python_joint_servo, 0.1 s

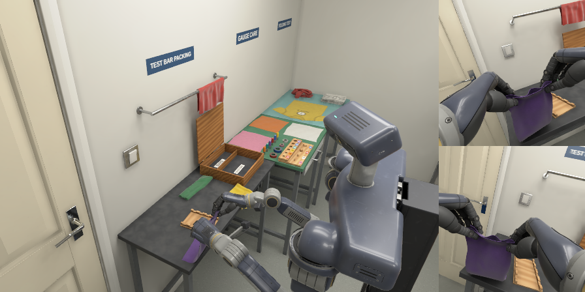R joints 14 1 -27 117 13 -43 12, 507 -49 998, 50 47 -73, 83 -1 56, 0, tips 14 42 125, 20 54 126, 2 49 127, -12 47 122, -28 49 109. L joints -93 5 84 117 18 -45 2, 507 47 998, 49 -48 -73, -83 1 -56, 0, tips 15 -41 125, 20 -54 126, 4 -51 127, -13 -47 122, -28 -49 109. Torso joints 603. Base. Camera 33 773 1831, 43 -77 -48, -87 -49 1
right.servo_j([0.251, 0.009, -0.477, 2.050, 0.233, -0.755, 0.208])
right.gripper.move(0.000)
right.move_thumb(0.014, 0.042, 0.125)
right.move_index(0.020, 0.054, 0.126)
right.move_middle(0.002, 0.049, 0.127)
right.move_ring(-0.012, 0.047, 0.122)
right.move_little(-0.028, 0.049, 0.109)
left.servo_j([-1.615, 0.093, 1.463, 2.045, 0.322, -0.789, 0.027])
left.gripper.move(0.000)
left.move_thumb(0.015, -0.041, 0.125)
left.move_index(0.020, -0.054, 0.126)
left.move_middle(0.004, -0.051, 0.127)
left.move_ring(-0.013, -0.047, 0.122)
left.move_little(-0.028, -0.049, 0.109)
torso.move(0.603)
base.move(0.000, 0.000, 0.000)

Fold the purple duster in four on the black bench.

right.servo_j([0.252, -0.005, -0.472, 2.040, 0.244, -0.734, 0.189])
right.move_thumb(0.017, 0.064, 0.116)
right.move_index(0.020, 0.039, 0.121)
right.move_middle(0.004, 0.041, 0.123)
right.move_ring(-0.012, 0.048, 0.121)
left.servo_j([-1.694, 0.025, 1.504, 2.034, 0.306, -0.748, 0.107])
left.move_thumb(0.017, -0.065, 0.116)
left.move_index(0.019, -0.039, 0.121)
left.move_middle(0.005, -0.042, 0.123)
left.move_ring(-0.013, -0.048, 0.121)
torso.move(0.628)
